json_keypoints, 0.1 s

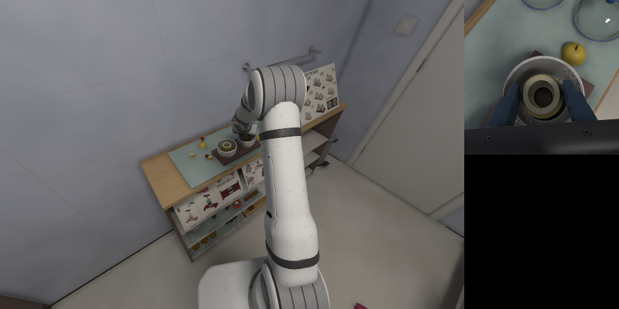R 728 -55 887, 54 -24 -81, -42 -91 -1, 52. Camera 5 137 1472, 71 -11 -70, -16 -99 0
{"arm": {"points": [664.0, -26.5, 984.1, 743.4, -22.8, 887.3, 713.3, -87.9, 886.7]}}

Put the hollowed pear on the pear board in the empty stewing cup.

{"arm": {"points": [663.9, -27.4, 974.7, 746.6, -16.9, 878.1, 710.1, -95.7, 877.3]}}
